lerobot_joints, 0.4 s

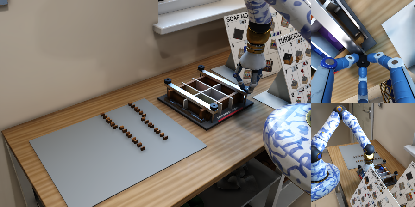R joints -31 49 -65 127 65 50 89, 394 -134 86, 0 0 -100, -97 -24 0, 20, tips 0 -18 146, 15 8 146, -16 9 146. Torso joints 507. Base. Camera -46 839 662, 57 -62 -54, -73 -69 1
{"j1.pos": -31.4, "j2.pos": 49.5, "j3.pos": -65.5, "j4.pos": 127.4, "j5.pos": 65.1, "j6.pos": 49.6, "j7.pos": 88.7, "grip.pos": 14, "thumb_x.pos": 0.0, "thumb_y.pos": -17.9, "thumb_z.pos": 145.8, "index_x.pos": 15.4, "index_y.pos": 8.5, "index_z.pos": 145.6, "middle_x.pos": -16.3, "middle_y.pos": 8.6, "middle_z.pos": 146.1, "t1.pos": 507.0, "forward.pos": 0.0, "left.pos": 0.0, "turn_left.pos": 0.0}

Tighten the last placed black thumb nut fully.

{"j1.pos": -34.2, "j2.pos": 54.1, "j3.pos": -69.8, "j4.pos": 127.4, "j5.pos": 68.5, "j6.pos": 54.2, "j7.pos": 118.1, "grip.pos": 14, "thumb_x.pos": 0.0, "thumb_y.pos": -19.0, "thumb_z.pos": 145.8, "index_x.pos": 16.5, "index_y.pos": 8.7, "index_z.pos": 145.6, "middle_x.pos": -17.4, "middle_y.pos": 8.8, "middle_z.pos": 146.2, "t1.pos": 506.2, "forward.pos": 0.0, "left.pos": 0.0, "turn_left.pos": 0.0}
